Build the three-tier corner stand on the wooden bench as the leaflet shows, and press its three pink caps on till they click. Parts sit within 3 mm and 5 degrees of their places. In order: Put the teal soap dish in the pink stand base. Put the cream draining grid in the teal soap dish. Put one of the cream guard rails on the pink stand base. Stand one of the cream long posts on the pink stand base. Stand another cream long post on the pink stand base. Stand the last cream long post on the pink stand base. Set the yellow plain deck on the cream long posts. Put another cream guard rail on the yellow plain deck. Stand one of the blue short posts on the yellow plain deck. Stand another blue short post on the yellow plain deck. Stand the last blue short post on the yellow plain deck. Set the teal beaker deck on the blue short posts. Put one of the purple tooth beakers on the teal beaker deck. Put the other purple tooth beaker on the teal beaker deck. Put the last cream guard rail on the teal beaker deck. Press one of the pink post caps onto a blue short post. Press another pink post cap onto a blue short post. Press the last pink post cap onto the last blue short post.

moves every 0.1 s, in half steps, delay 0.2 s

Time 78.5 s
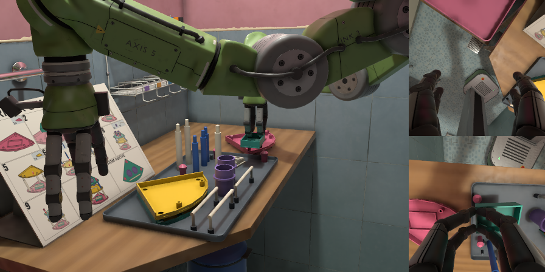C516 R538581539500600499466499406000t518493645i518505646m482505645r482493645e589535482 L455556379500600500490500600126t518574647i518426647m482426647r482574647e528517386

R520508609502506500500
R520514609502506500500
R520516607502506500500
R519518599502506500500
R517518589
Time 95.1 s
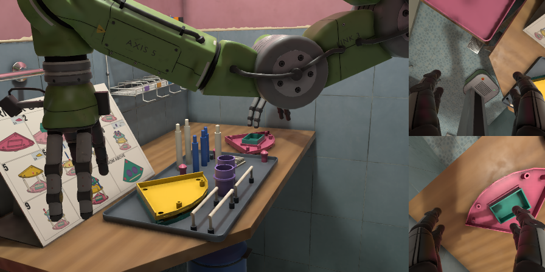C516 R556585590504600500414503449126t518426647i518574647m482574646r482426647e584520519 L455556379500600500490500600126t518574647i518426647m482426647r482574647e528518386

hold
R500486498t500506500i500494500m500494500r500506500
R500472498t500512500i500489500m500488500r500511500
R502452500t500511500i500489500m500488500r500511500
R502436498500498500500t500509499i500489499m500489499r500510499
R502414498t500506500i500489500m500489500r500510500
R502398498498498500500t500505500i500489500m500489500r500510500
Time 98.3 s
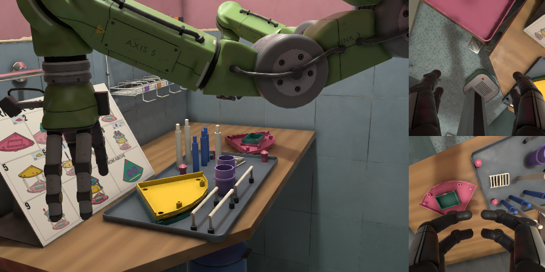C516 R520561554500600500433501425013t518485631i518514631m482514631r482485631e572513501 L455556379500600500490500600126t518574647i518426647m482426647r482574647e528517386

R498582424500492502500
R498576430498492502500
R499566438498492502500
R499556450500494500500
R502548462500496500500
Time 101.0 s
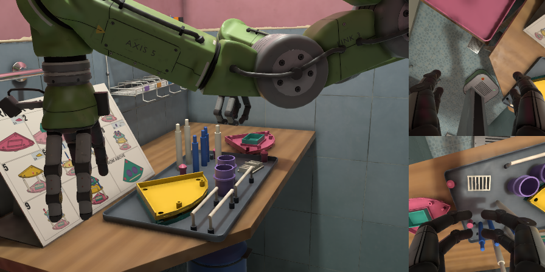C516 R520570527499600501441500419013t518485631i518515631m482515631r482485631e581524482 L455556379500600500490500600126t518574647i518426647m482426647r482574647e528517386

R521502481
R521524481
R525548479
R527564479500502500500
R527576477
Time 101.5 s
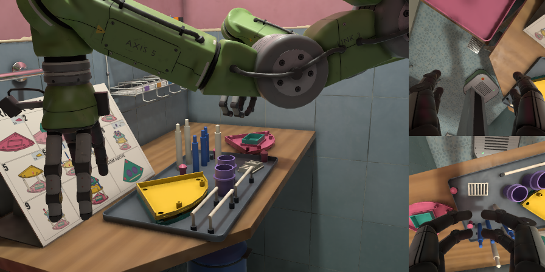C516 R524566523500600500442500419013t518485631i518515631m482515631r482485631e585523479 L455556379500600500490500600126t518574647i518426647m482426647r482574647e528517386

R525578477
R521570481
R517558487
R510546491
R506534496
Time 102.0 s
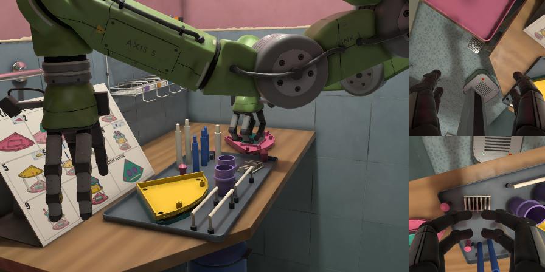C516 R530585518500600500441500419013t518485631i518515631m482515631r482485631e592532474 L455556379500600500490500600126t518574647i518426647m482426647r482574647e528517386

R502518498
hold
hold
hold
R504506500
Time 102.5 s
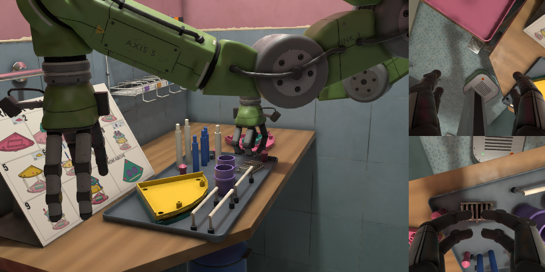C516 R531592517500600500441500419013t518485631i518515631m482515631r482485631e594534472 L455556379500600500490500600126t518574647i518426647m482426647r482574647e528517386

R502514500
R502520498
R502522498
R502524500
R502524500
R502518500500502502500
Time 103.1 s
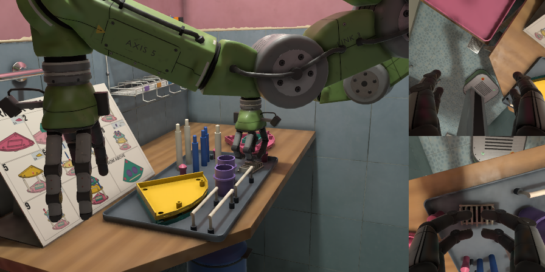C516 R531596517500600500441500419013t518485631i518515631m482515631r482485631e594536472 L455556379500600500490500600126t518574647i518426647m482426647r482574647e528517386

R502514500
R502508500
hold
hold
Rt500505500i500495500m500495500r500505500
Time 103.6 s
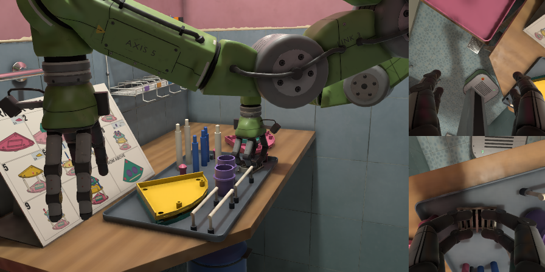C516 R531600517499600500440500420013t518486630i518515630m482515631r482485631e594537472 L455556379500600500490500600126t518574647i518426647m482426647r482574647e528517386

hold
Rm500495500r500505500
Rt500503500i500495500m500495500r500505500
Rt500503500i500495500m500495500r500505500
Rm500498500r500505500
Rt500499500i500499499m500499499r500501499
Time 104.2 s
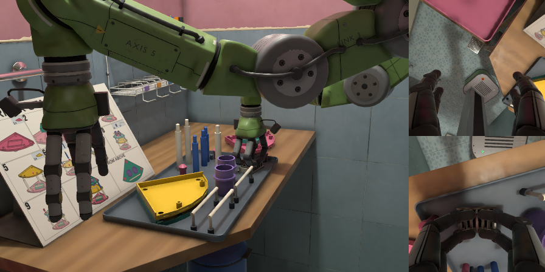C516 R531601517499600500440500420003t518491630i518510630m482510630r482490630e594537472 L455556379500600500490500600126t518574647i518426647m482426647r482574647e528518386

Rt500502498i500495497m500495497r500505497
Rt500504496i500492494m500491494r500508494
Rt500505496i500491494m500490494r500510494
R502498498t500505497
R502494498r500509495
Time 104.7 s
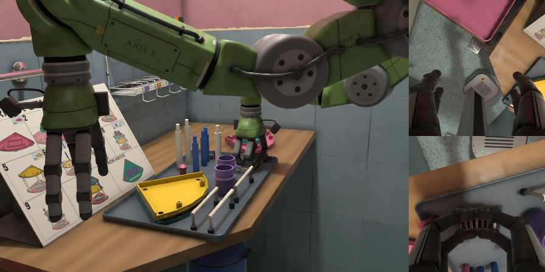C516 R531601517499600500440500420000t518492629i518507629m482508630r482492630e594537472 L455556379500600500490500600126t518574647i518426647m482426647r482574647e527518386

R502486500
R502474500
R502466500
R502464500
R502472500
hold
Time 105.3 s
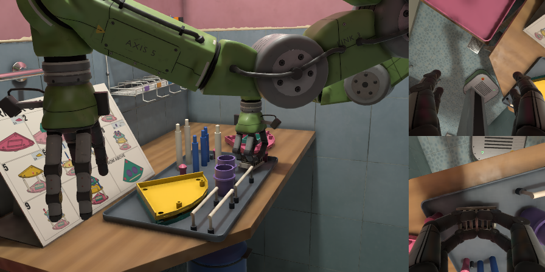C516 R531596517499600500440500420000t518492629i518507629m482508630r482492630e594536472 L455556379500600500490500600126t518574647i518426647m482426647r482574647e528517386

hold
hold
R502486508
R505474516500498500500
R506464534
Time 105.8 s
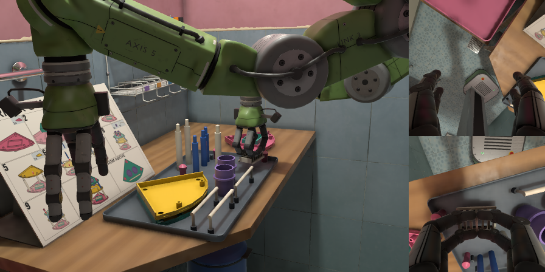C516 R531593517500600500440500420000t518492629i518507629m482508630r482492630e594535472 L455556379500600500490500600126t518574647i518426647m482426647r482574647e528517386

R511462549500496498500
R512458569500494498500
R515458583500492500500
R517468593500492500500
R517480597500492500500
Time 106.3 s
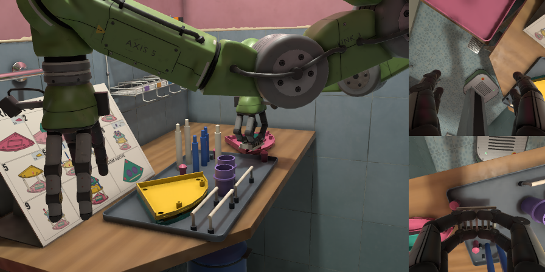C516 R532585525500600500442500418000t518492629i518507629m482508630r482492630e591531477 L455556379500600500490500600126t518574647i518426647m482426647r482574647e528517386

R517494601500492500500
R518504603502492500500
R517514601502492500500
R517518597502494500500
R515518587502494502500
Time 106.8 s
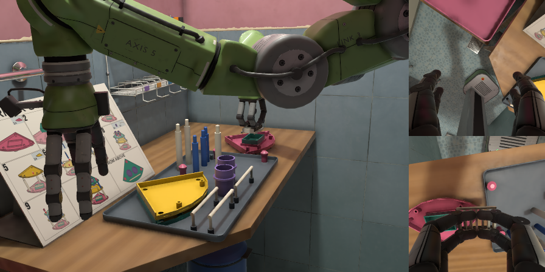C516 R536581552500600499449499414000t518492629i518507629m482508630r482492630e584527493 L455556379500600500490500600126t518574647i518426647m482426647r482574647e528517386

R514518577504494502500
R511518561504494500500
R509518548504496500500
R505522528
R503524510
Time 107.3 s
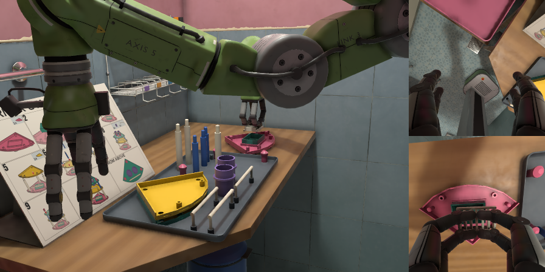C516 R540585573500600498453499412000t518492629i518507629m482508630r482492630e580523509 L455556379500600500490500600126t518574647i518426647m482426647r482574647e528517386

R500518500
hold
hold
hold
hold
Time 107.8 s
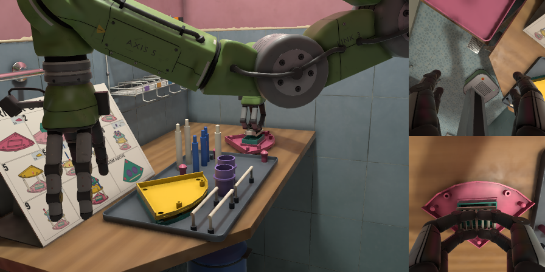C516 R540590578500600500454500411000t518492629i518507629m482508630r482492630e579523512 L455556379500600500490500600126t518574647i518426647m482426647r482574647e528517386

hold
R500498496
hold
Rt500504499i500492496r500510494
hold
hold
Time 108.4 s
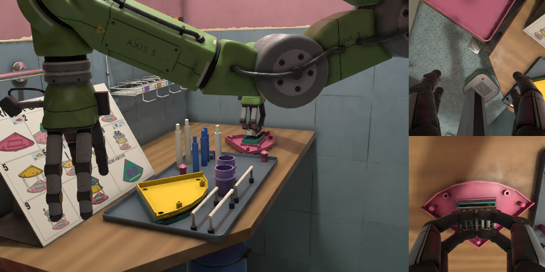C516 R540590578500600500454500411000t518492629i518507629m482508630r482492630e579523511 L455556379500600500490500600126t518574647i518426647m482426647r482574647e528517386

R500502500490500497500
R500506500481500491500
R500508502481500491500
R500508500486498493500
R500506500492500494500
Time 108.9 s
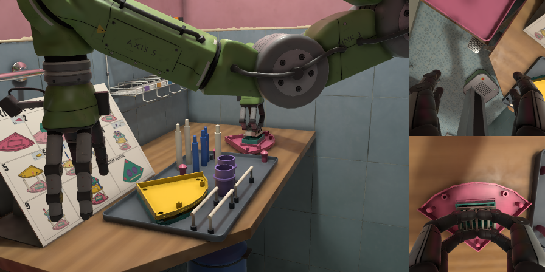C516 R540591578504600492454494411000t518492630i518507630m482508630r482492630e577519516 L455556379500600500490500600126t518574647i518426647m482426647r482574647e528517386

R502502498498500498500
R502502500
R500500504
R500504502506500504500
R502506498512500507500
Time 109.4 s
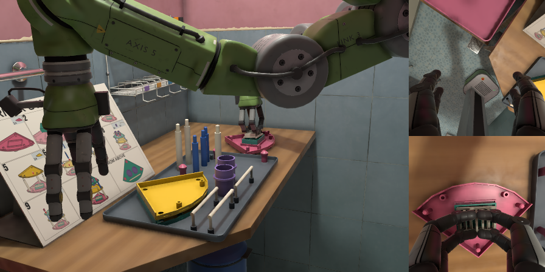C516 R540593578507599487454491411000t518492630i518507630m482508630r482492630e574514521 L455556379500600500490500600126t518574647i518426647m482426647r482574647e528517386

R504510494514500507500
R504512494512500507500
R502514494510500505500
R502514496508500506500t500504497i500491494
R502512498
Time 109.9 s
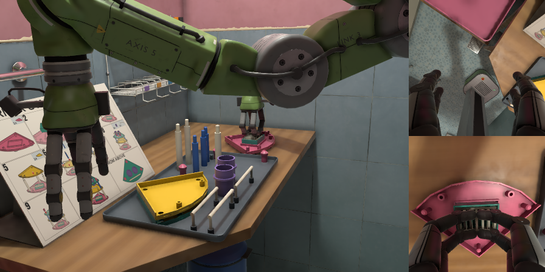C516 R540596578502600496455497411000t518492630i518507630m482508630r482492630e577521515 L455556379500600500490500600126t518574647i518426647m482426647r482574647e528517386

R504510498
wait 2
Rt500503498i500493496m500493496r500507496
Rt500501500i500498499m500498499r500503499
Rt500499500i500501500m500501500r500499500
hold
Rt500498500i500502500m500502500r500498500
Rt500497500i500503500m500503500r500497500
Rt500494500i500506500m500506500r500494500
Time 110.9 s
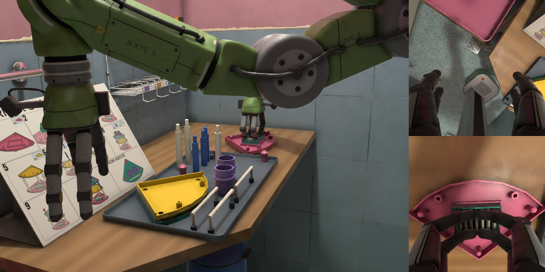C516 R540598578500600499455499411002t518491630i518509630m482509630r482491630e579524513 L455556379500600500490500600126t518574647i518426647m482426647r482574647e528517386

Rt500493501i500507501m500507501r500493501
Rt500494501i500507501m500506501r500493501
Rt500496501i500506501m500505501r500494501
R502500498t500497501i500503500r500496501
R502490496t500498502i500501501m500502501r500497502
R502478492500502500500t500500501i500499501m500500501r500500501
